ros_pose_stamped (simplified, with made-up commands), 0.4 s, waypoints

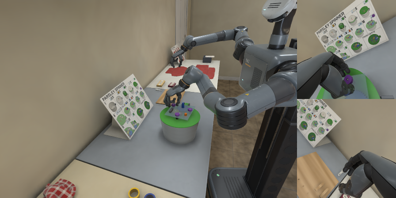R 470 -523 256, 0 1 -100, 100 -1 0, 31, tips 17 23 123, 26 70 125, 6 70 125, -13 40 66. L 524 -28 171, -1 -2 -100, -100 0 1, 30, tips 17 -23 124, 26 -70 125, 6 -70 125, -13 -40 66. Base. Camera 565 820 662, 11 -88 -47, -99 -8 -7
right_pose: {position: {x: 0.4704, y: -0.5229, z: 0.2556}, orientation: {x: -0.709, y: -0.705, z: -0.001, w: 0.003}}
right_gripper: {position: 0.0307}
right_thumb: {thumb_x: 0.0165, thumb_y: 0.0230, thumb_z: 0.1233}
right_index: {index_x: 0.0256, index_y: 0.0700, index_z: 0.1246}
right_middle: {middle_x: 0.0056, middle_y: 0.0704, middle_z: 0.1246}
right_ring: {ring_x: -0.0131, ring_y: 0.0402, ring_z: 0.0663}
left_pose: {position: {x: 0.5243, y: -0.0276, z: 0.1709}, orientation: {x: 0.706, y: -0.708, z: 0.004, w: 0.012}}
left_gripper: {position: 0.0302}
left_thumb: {thumb_x: 0.0167, thumb_y: -0.0234, thumb_z: 0.1238}
left_index: {index_x: 0.0256, index_y: -0.0699, index_z: 0.1246}
left_middle: {middle_x: 0.0056, middle_y: -0.0703, middle_z: 0.1246}
left_ring: {ring_x: -0.0131, ring_y: -0.0403, ring_z: 0.0663}
base: {forward: 0.0000, left: 0.0000, turn_left: 0.000}

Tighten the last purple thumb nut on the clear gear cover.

right_pose: {position: {x: 0.4706, y: -0.5233, z: 0.2553}, orientation: {x: -0.709, y: -0.705, z: -0.001, w: 0.004}}
right_gripper: {position: 0.0301}
right_thumb: {thumb_x: 0.0167, thumb_y: 0.0228, thumb_z: 0.1232}
right_index: {index_x: 0.0257, index_y: 0.0700, index_z: 0.1246}
right_middle: {middle_x: 0.0056, middle_y: 0.0702, middle_z: 0.1244}
left_pose: {position: {x: 0.5249, y: -0.0273, z: 0.1717}, orientation: {x: 0.841, y: -0.541, z: 0.004, w: 0.004}}
left_gripper: {position: 0.0295}
left_thumb: {thumb_x: 0.0167, thumb_y: -0.0231, thumb_z: 0.1230}
left_index: {index_x: 0.0253, index_y: -0.0693, index_z: 0.1246}
left_middle: {middle_x: 0.0056, middle_y: -0.0703, middle_z: 0.1245}
left_ring: {ring_x: -0.0133, ring_y: -0.0403, ring_z: 0.0659}
